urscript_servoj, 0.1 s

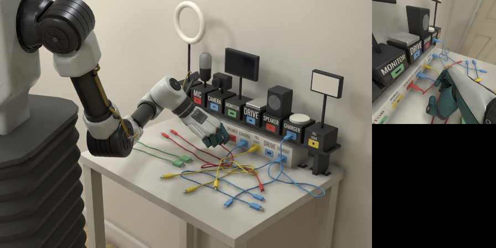R joints 16 7 75 -39 -85 126, 480 -418 39, 42 -21 -88, -44 -90 0, 14, tips 17 26 107, 17 68 108, 7 44 74, -10 40 66, -21 39 59. Torso joints 422. Base. Camera -1090 -732 809, 88 23 -41, 26 -97 1
servoj([0.2863, 0.1146, 1.3008, -0.6773, -1.4890, 2.1937])
rq_move(216)
set_thumb([0.017, 0.026, 0.107])
set_index([0.017, 0.068, 0.108])
set_middle([0.007, 0.044, 0.074])
set_ring([-0.010, 0.040, 0.066])
set_little([-0.021, 0.039, 0.059])
set_torso([0.422])
set_base([0.000, 0.000, 0.0000])

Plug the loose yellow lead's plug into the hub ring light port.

servoj([0.1846, 0.1497, 1.4459, -0.6170, -1.4156, 2.0557])
rq_move(217)
set_little([-0.021, 0.039, 0.060])
set_base([0.000, 0.000, -0.0001])
